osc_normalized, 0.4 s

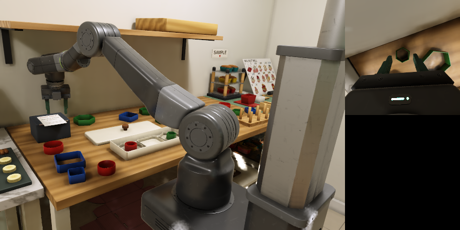R 832 111 914, 19 -5 -98, -25 -97 0, 58. Base. Camera -305 473 1270, 70 -65 -30, -67 -74 6

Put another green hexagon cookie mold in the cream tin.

[0.001, -0.001, -0.021, -0.028, -0.084, -0.089, -0.06, 0.000, 0.000, 0.000]
